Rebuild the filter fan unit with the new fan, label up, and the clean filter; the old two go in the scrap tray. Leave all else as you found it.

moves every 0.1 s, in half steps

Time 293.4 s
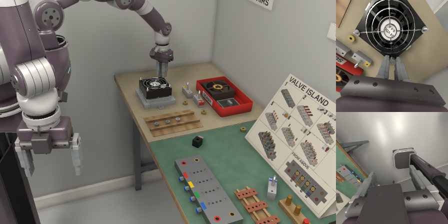C533 R441625385500600500400500493094e422504404 L497675602500600500428500570018e457574566

L500498500502616499500
L500498500502616499500
L500498500500616500500
L500498500501616502500
L500498500502616499500
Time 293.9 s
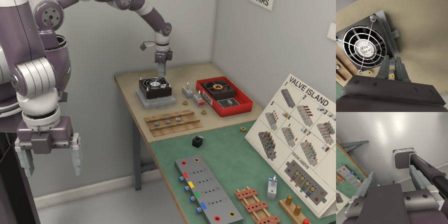C533 R441625385500600500400500493094e422504404 L497675602499600500531500595018e457575566

L499498498502616499500
L499498498502616499500
L499498498500618500500
L499498498500618500500
Re502500499 L499498498500616500500e498506497
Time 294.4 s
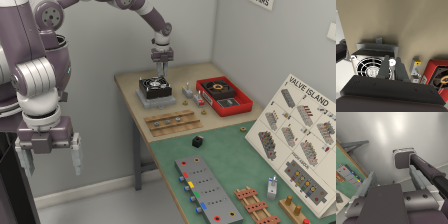C533 R441625385500600500400500493094e422504404 L497675602500600500599500514018e457574566

L499498498500616500500
L499498498500608500500
L499498498502568499500
hold
hold
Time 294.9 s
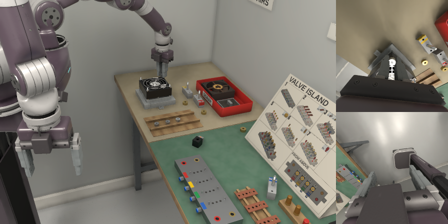C533 R441625385500600500400500493094e422504404 L497675602500600500582500443018e457575566

L499498498500500500500
hold
L499498498500492500510
L499498498500450500508
L499498498500406500500
L497496500500388500500
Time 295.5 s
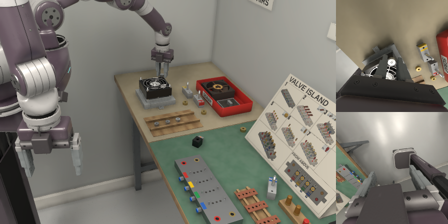C533 R441625385500600500400500493094e422504404 L498675602500600500597500477026e457575566

L496496498500384500500
L496498498500384500500
L497498500500382500500
L499498498500384500500
L499498498499384498500
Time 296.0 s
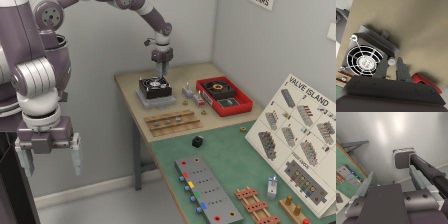C533 R441625385500600500400500493094e422504404 L497675602500600500564500577026e457574566

Re502500499 L497498500499384498500e496506498
L497498500500384500500
L498498497500384500500
L498498497500384500500
L499496498500384500500
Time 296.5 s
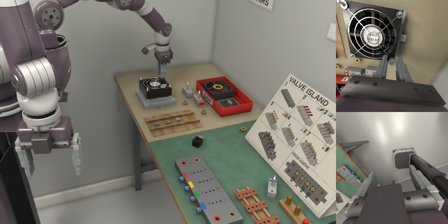C533 R441625385500600500400500493094e422504404 L497675602500600500459500591026e457575566

L497498500499384498500
L497498500499382498500
L497496500500382500500
L499498498500384500500
L499498498500384500500
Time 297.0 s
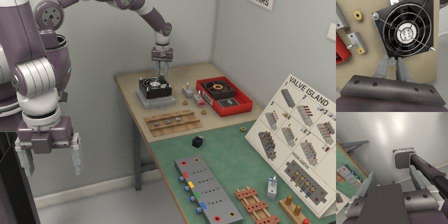C533 R441625385500600500400500493094e422504404 L497675602500600500400500503026e457575566

L499498498500384500500
L497498500502384499500
Re502500499 L497498500502384499500e496504498
L497498500499384498500
L499498498499382498500
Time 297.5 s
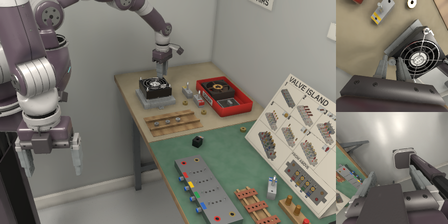C533 R441625385500600500400500493094e422504403 L497675602500600500453500412026e456575566

L499498498500384500500
L499498498500384500500
L499498498502392499500
L497496500502434499500
L496496498500486500473
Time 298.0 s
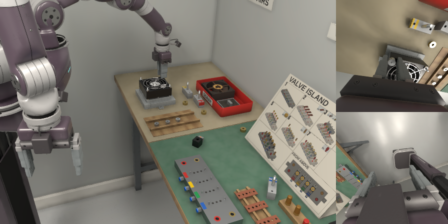C533 R441625385500600500400500493094e422504404 L497675602500600500545500411026e457575566

L499498498500546500500
L499498498500594500500
L499498498500612500500
L499498498501616502500
L499498498501618502500
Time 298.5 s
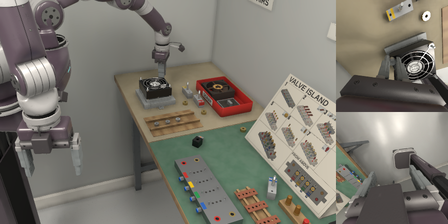C533 R441625385500600500400500493094e422504403 L497675602500600500467500405017e457574566

L497498500500616500500e497504500
L497498500500616500500
L497498500500616500500
L499498498500616500500
L499498498500616500500
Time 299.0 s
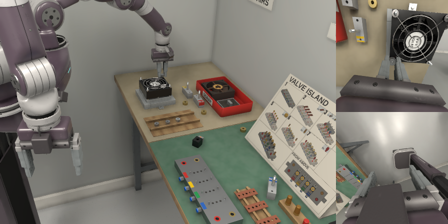C533 R441625385500600500400500493094e422504404 L497675602500600500401500488017e457575566

L499498498500616500500
L499498498500616500500
L499498498500618500500
L499498498500616500500
Re502500499 L499498498502616499500e498506497
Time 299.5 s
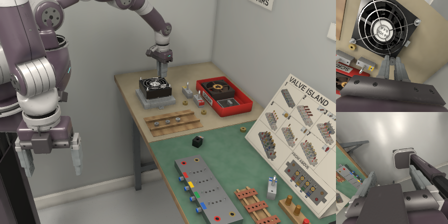C533 R441625385500600500400500493094e422504404 L497675602500600500445500583017e457574566

L499498498502618499500
L499498498501618502500
L499498498501618502500
L497498500500620500500
L497498500500620500500
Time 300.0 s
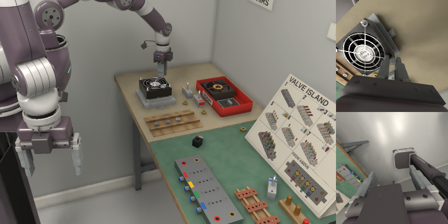C533 R441625385500600500400500493094e422504404 L497675602500600500550500587018e457575566

L497498500502618499500
L497498500502618499500
L499498498500620500500
L499498498500610500500
L499498498500568500500
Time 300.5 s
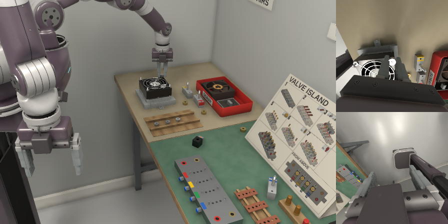C533 R441625385500600500400500493094e422504404 L497675602500600500600500496019e457575566

L500498500502526499500
hold
hold
L500498500500526500500
L500498500500548500500
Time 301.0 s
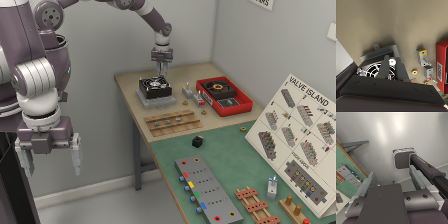C533 R441625385500600500400500493094e422504404 L497675602500600500597500478019e457575566

L499498498500534500500
L499498498500512500500
hold
hold
L499498498500526500500
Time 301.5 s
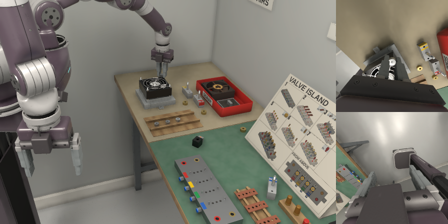C533 R441625385500600500400500493094e422504404 L497675602500600500593500463018e457575566

L499498498500546500500
L499498498500534500500
hold
hold
L499498498502502499512
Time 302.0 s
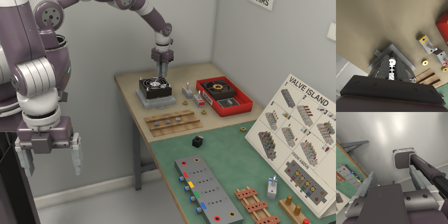C533 R441625385500600500400500493094e422504404 L497675602499600500582501443017e457575566

hold
L499498498500500500500
hold
hold
hold
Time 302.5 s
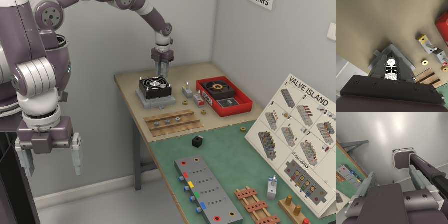C533 R441625385500600500400500493094e422504404 L497675602500600500582501443029e457575566

L497480500
L497464492499498498500
L496466454499484498500
L492476412500470500500e499448451
L491486390500464500500
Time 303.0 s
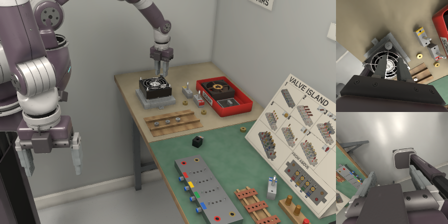C533 R441625385500600500400500493094e422504404 L497669590500600501590500456029e456565560

L492494384500464500500
L492498384498464501500
L490500386498464501500
L490500386497464500500
L490500386497462500500
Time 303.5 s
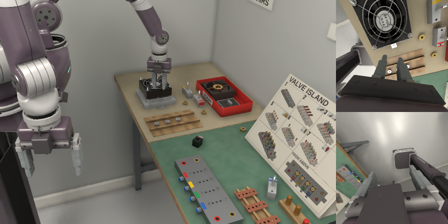C533 R441625385500600500400500493094e422504403 L495669558500600501599500489029e458555544

L490502386498462501500
L491510387498464501500
L491534397497464500500
L494556415499464498500
L494570448497468500500
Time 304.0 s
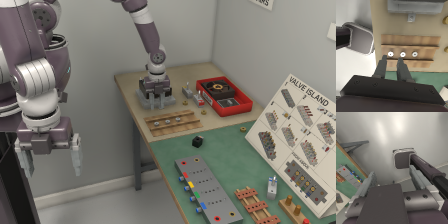C533 R441625384500600500400500493094e422504403 L493678532500600501597500523029e461557527

L498570477497474500500
L498554494499482498500
L497532500499490498500
L497514500
hold
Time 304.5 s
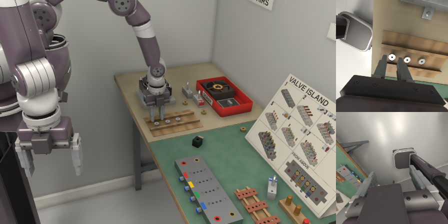C533 R441625385500600500400500493094e422504403 L493688530500600500594500535029e464568526

hold
hold
hold
hold
hold
L498514501500498500500
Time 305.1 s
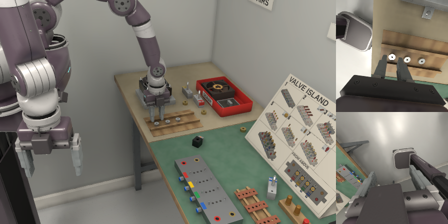C533 R441625385500600500400500493094e422504403 L493689530500600500594500535029e464568526

L498530501
L498530501
L498522501
L498514501
L497508500
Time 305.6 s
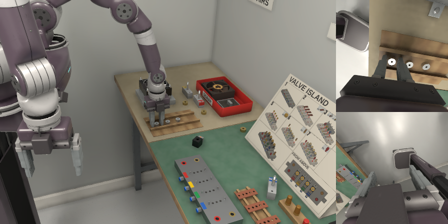C533 R441625385500600500400500493094e422504403 L493696530500600500594500535029e466574527

hold
L498500501
L498500501500500500470
hold
hold
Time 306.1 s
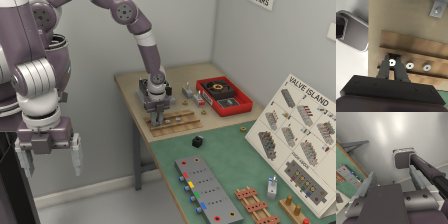C533 R441625385500600500400500493094e422504403 L493696530500600500594500535017e466575527

hold
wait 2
L497480500500492500500
L497460500500478500500
L500452500500442500500
L500450500500406500500
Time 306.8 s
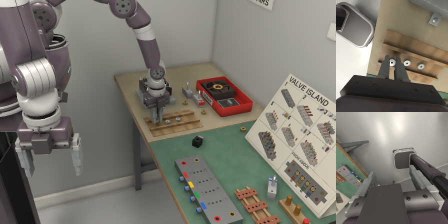C533 R441625385500600500400500493094e422504403 L493689530500600500583500555017e465569526

L498450501500388500500e483460497
Re498502504 L497450502500386500500
L496452508498386501500
L495454514498386501500
L492458523500386500500
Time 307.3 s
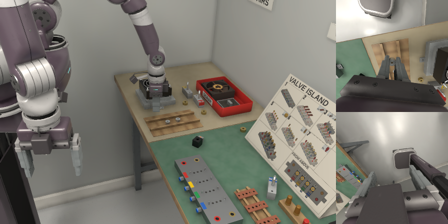C533 R441625385500600500400500493094e422504404 L493676532500600500490500600017e460557527

L489464533500384500500
L488472538499386498500
L486478542500386500500
L483484545500386500500
L486488545500386500500
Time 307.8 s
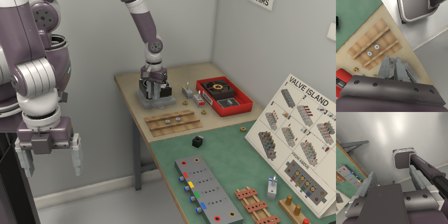C533 R441625385500600500400500493094e422504404 L489669542500600500407500536017e457551533

L484494546500386500500
L483498547500386500500
L484500546500386500500
L486498548500386500500
L486498548502386499500
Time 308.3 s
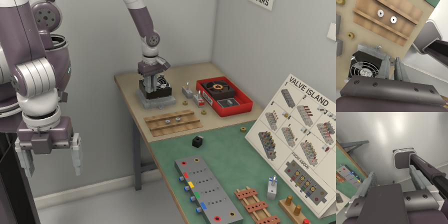C533 R441625385500600500400500493094e422504404 L486668555500600499425500433017e454551541

L484498546502386499500
Re502500499 L484500546500386500500e485508523
L483502545500390500500
L488510534501412502500
L493516520501436502500
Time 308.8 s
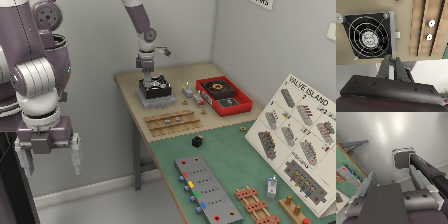C533 R441625385500600500400500493094e422504404 L482670567500600500517500402017e451553548

L497512510502466499500
L500502503502490499500
hold
hold
L497498500
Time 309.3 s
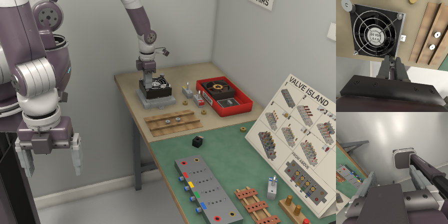C533 R441625385500600500400500493094e422504404 L482671568500600500532500405017e452554549

hold
hold
L499500498
L499504498
L499506498
L497506500
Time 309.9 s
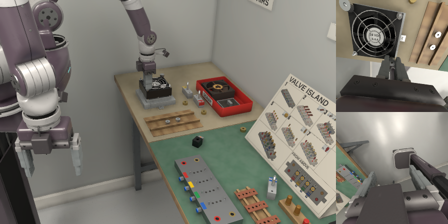C533 R441625385500600500400500493094e422504404 L482673568500600500532500405017e452555549

L497510500
L497512500
hold
hold
hold
L498500501500550500500
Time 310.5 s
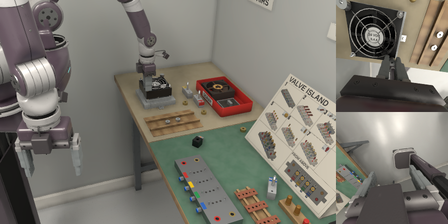C533 R441625385500600500400500493094e422504404 L482675568500600500532500405017e453557550

L498500501500598500500
L498500501500614500500
L498500501500618500500
L498500501500618500500
L498500501500616500500
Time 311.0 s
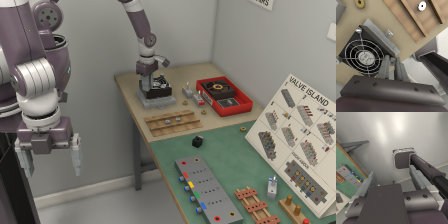C533 R441625385500600500400500493094e422504404 L482675568500600500435500424017e453557550

L498500501502616499500
L498500501502618499500
Re502500499 L498500501500618500500e495504496
L498500501501616502500
L498500501502616499500
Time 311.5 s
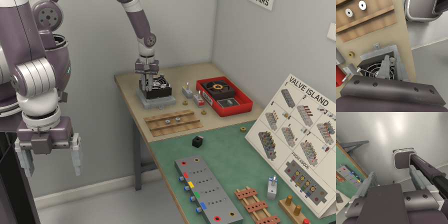C533 R441625385500600500400500493094e422504404 L482675568500600500403500525017e452557550

L498498501500616500500
L498498501501616502500
L498500501502616499500
L498498501502618499500
L498498501503618500500
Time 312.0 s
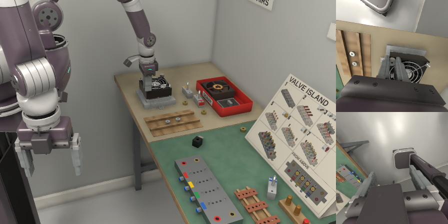C533 R441625385500600500400500493094e422504404 L482675568500600500480500598017e453557550

L498498501503616500500
L500500500502616499500
L500498500502618499500
L499498498503618500500
Re502500499 L499498498502616499500e495504496
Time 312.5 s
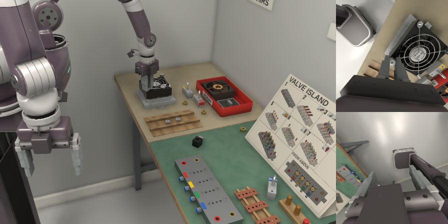C533 R441625385500600500400500493094e422504404 L482675568500600500579500561017e453557550

Re495502504 L499498498502616499500
L497498500502618499500
L497498500500618500500
L497498500500616500500
L497498500500608500500
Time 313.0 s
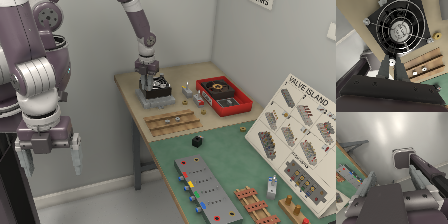C533 R441625385500600500400500493094e422504404 L482675568500600500589500455017e452557550

L497498500500566500500
L497498500500522500500
L497498500500504500500
hold
hold
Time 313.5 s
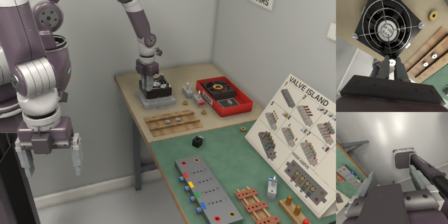C533 R441625385500600500400500493094e422504404 L482675568500600500572500431017e452557550

L497498500500450500510
L497498500500400500509
L497498500500384500500
L497498500500384500500
L497498500500384500500
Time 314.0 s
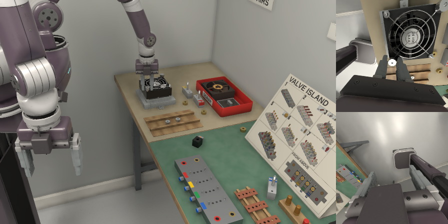C533 R441625385500600500400500493094e422504404 L481675568500600500599500516026e453557550

L499498498500384500500
L499498498500384500500
L497498500500384500500
L498498501500384500500
L498498501499384498500
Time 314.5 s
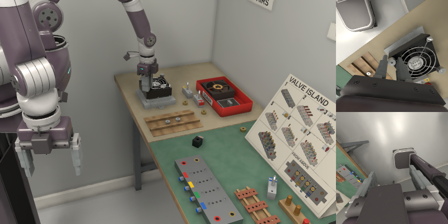C533 R441625385500600500400500493094e422504404 L482675568500600500529500596026e453557550

Re502500499 L499500498499384498500e495504496
L499500498500382500500
L497498500500384500500
L497496500500384500500
L498496501500384500500
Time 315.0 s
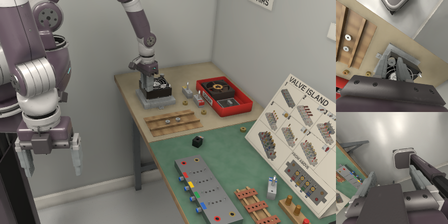C533 R441625385500600500400500493094e422504404 L482674568500600500427500568026e453557550

L499498498499384498500
L497500500499384498500
L497498500500384500500
L499498498500384500500
L500498500499382498500
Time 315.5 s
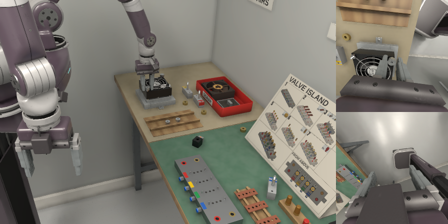C533 R441625385500600500400500493094e422504404 L482675568500600500407500464026e453557550

L498498501499384498500
Re502500499 L497498500500384500500e495502496
L497498500500384500500
L499498498500384500500
L499498498500384500500
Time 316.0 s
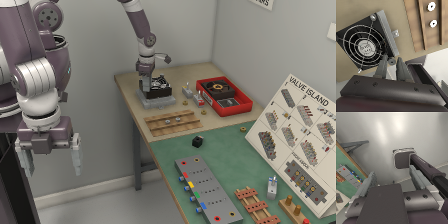C533 R441625385500600500400500493094e422504404 L482675568500600500491500400026e452557550

L497498500500392500500
L497498500500432500500
L497498500500484500473
L497498500502546499500
L498498501502594499500
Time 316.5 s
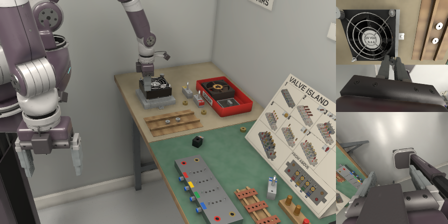C533 R441625385500600500400500493094e422504404 L482674568500600500507500400018e453557550

L498498501500614500500
L499498498500618500500
L499498498501618502500
L499498498501616502500
Re502500499 L499498498500616500500e496504498
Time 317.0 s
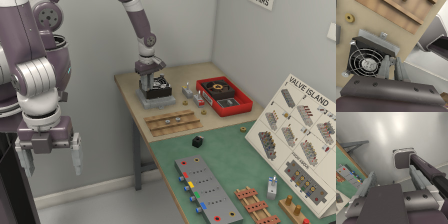C533 R441625385500600500400500493094e422504404 L482674568500600500413500450018e453556550

L499498498500616500500
L497498500500618500500
L497498500500618500500
L497498500500616500500
L496498498500616500500
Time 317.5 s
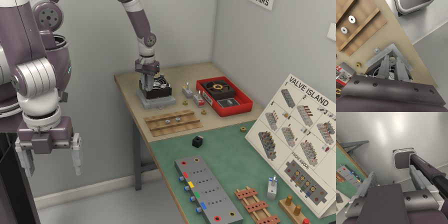C533 R441625385500600500400500493094e422504404 L482675568500600500417500556018e453557550

L496498498500616500500
L496498498500616500500
L496498498500616500500
L496498498501616502500
L497498500501618502500
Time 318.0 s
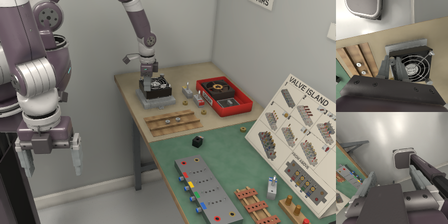C533 R441625385500600500400500493094e422504404 L482675568500600500514500599018e453556550

Re502500499 L497498500500618500500e496504498
L496498501500616500500
L496498501502616499500
L497498500502616499500
L497498500501616502500
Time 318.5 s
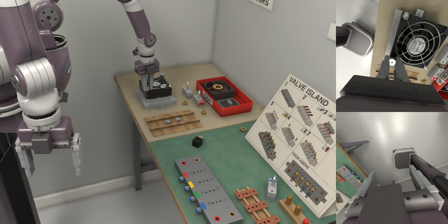C533 R441625385500600500400500493094e422504403 L482675568500600500595500531017e452557550

L497498500501616502500
L497498500502618499500
L497498500500618500500
L497498500500608500500
L497498500500568500500
